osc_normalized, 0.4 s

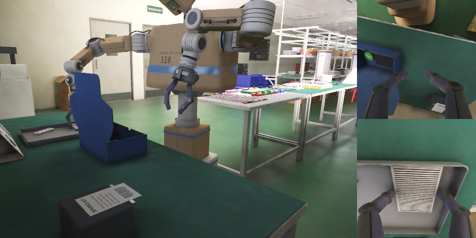R 279 -495 820, 7 22 -97, -95 32 0, 83, tips 0 -52 146, 0 48 147. L 349 156 993, 24 -18 -96, 3 98 -17, 34, tips 0 25 146, 0 -25 147. Base. Camera 1079 651 1159, -81 -53 -23, -55 83 1

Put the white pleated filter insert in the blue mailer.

[0.004, -0.002, 0.255, 0.000, 0.000, 0.000, -0.05, 0.000, 0.050, -0.009, 0.000, -0.059, -0.012, 0.000, 0.000, 0.000, 0.000, 0.000, 0.000, 0.46, 0.000, 0.000, 0.000, 0.000, 0.000, 0.000, 0.000, 0.000, 0.000]
